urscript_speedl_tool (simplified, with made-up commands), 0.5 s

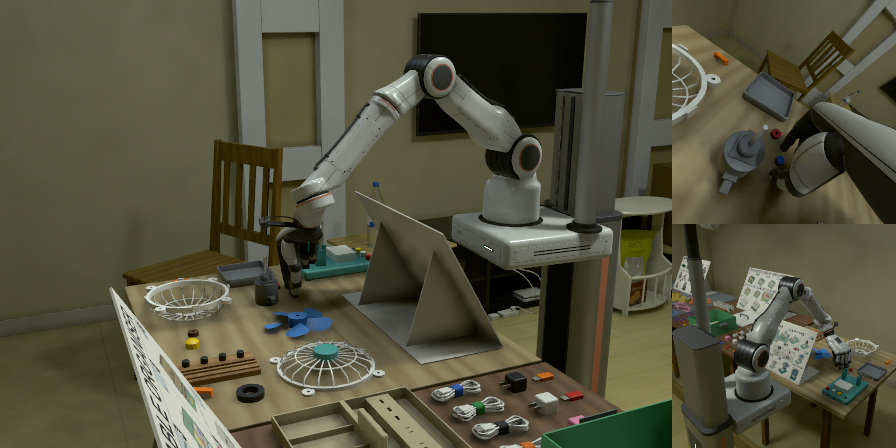R -122 609 1683, -1 100 1, -30 -1 95, 22, tips 21 36 177, 22 96 178, 9 62 106, -14 57 93, -30 56 85. Base. Camera 631, 0 26 97, 100 1 0

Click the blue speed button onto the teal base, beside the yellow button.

speedl(in_tool([-0.003, 0.004, 0.001, 0.00, 0.00, 0.00]), a=5)
rq_move(223)
set_thumb([0.001, 0.006, -0.002])
set_index([0.000, -0.007, 0.000])
set_middle([0.000, 0.000, 0.000])
set_ring([0.000, 0.000, 0.000])
set_little([0.000, 0.000, 0.000])
set_base([0.000, 0.000, 0.000])
